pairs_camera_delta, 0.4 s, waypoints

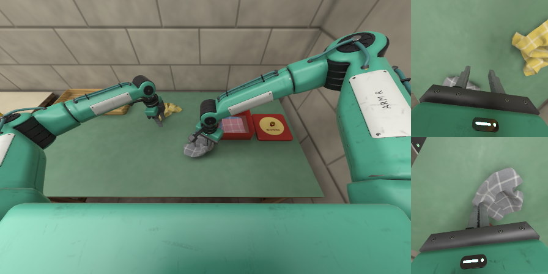R 15 33 653, 0 57 82, -83 -45 32, 3. L -232 -85 728, 9 58 81, 8 -81 58, 44. Base. Head 0 54. Camera 665, 0 -58 -81

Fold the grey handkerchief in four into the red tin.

R: position x=+8 y=+16 z=+5 rotation rx=-0.1 ry=+0.7 rz=+0.9 grip=+3 | L: position x=+0 y=+0 z=+0 | base forward=+0 left=+1 turn_left=+0.0
